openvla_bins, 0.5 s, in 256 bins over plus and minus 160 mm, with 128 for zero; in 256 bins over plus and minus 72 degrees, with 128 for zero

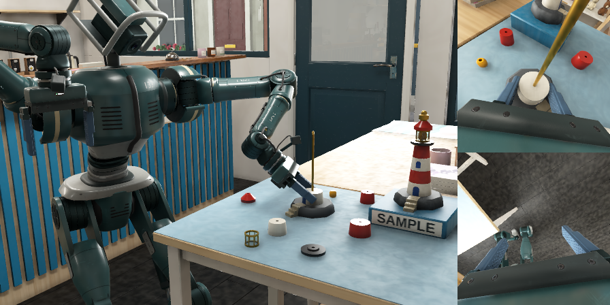R -344 -16 1042, 3 97 24, -80 16 -57, 110. L 230 116 1391, 76 65 -4, -26 24 -94, 56. Base. Camera 497, -3 -97 -24

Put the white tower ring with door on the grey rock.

128 128 128 128 128 128 255 128 128 128 128 128 128 172 128 128 128
